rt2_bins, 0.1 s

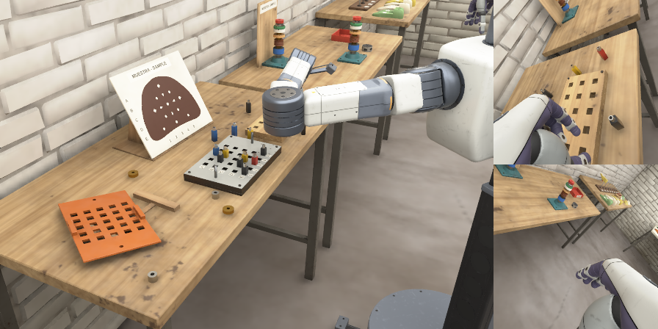R 398 -341 328, 0 0 -100, 88 -48 0, 96, tips 15 -12 123, 21 106 124, 4 106 125, -13 107 122, -28 104 102. L 499 308 99, 0 1 -100, -96 28 0, 13, tips 15 -27 125, 15 -67 126, 6 -43 74, -10 -40 66, -21 -39 59. Base. Camera -732 1107 726, 77 -40 -49, -46 -89 0

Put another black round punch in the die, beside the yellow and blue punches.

0 128 128 128 128 128 128 0 128 128 128 128 128 128 128 128 128 128 128 128 128 128 128 131 116 124 128 128 121 220 128 128 128 128 128 128 128 128 128 128 128 128 128 128 128 128 128 128
